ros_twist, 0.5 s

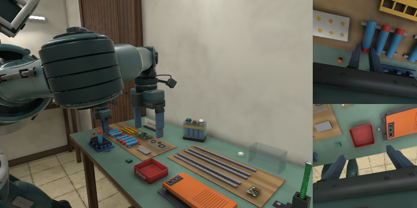R 357 -337 158, 0 0 -100, 0 -100 0, 99. L 404 106 19, 9 0 -100, 1 -100 0, 21. Base. Camera 47 -775 347, 61 77 -21, 78 -62 -3

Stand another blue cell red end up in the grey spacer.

right_twist: {linear: {x: 0.000, y: 0.000, z: 0.000}, angular: {x: 0.00, y: 0.00, z: 0.00}}
right_gripper: {position: 0.099}
left_twist: {linear: {x: 0.000, y: 0.000, z: 0.004}, angular: {x: 0.00, y: 0.00, z: 0.00}}
left_gripper: {position: 0.009}
cmd_vel: {linear: {x: 0.000, y: 0.000}, angular: {z: 0.000}}
